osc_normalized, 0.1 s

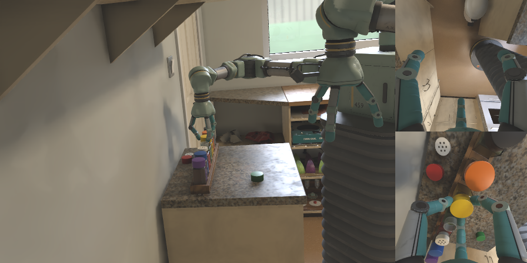R 439 -503 111, 0 0 -100, -77 64 0, 38, tips 0 -26 145, 24 14 146, -24 14 146. L 483 223 317, 0 0 -100, 0 -100 0, 142, tips 0 82 147, 71 -41 147, -71 -41 147. Base. Camera 1115 804 568, -42 -86 -28, -88 46 -10

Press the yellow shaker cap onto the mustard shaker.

[-0.001, 0.001, -0.017, 0.000, 0.000, 0.000, 0.68, 0.000, 0.000, 0.000, 0.000, 0.000, 0.000, 0.000, 0.000, 0.000, -0.002, 0.001, 0.001, 0.000, 0.000, 0.000, -1.00, 0.000, 0.000, 0.000, 0.000, 0.000, 0.000, 0.000, 0.000, 0.000, 0.000, 0.000, 0.000]
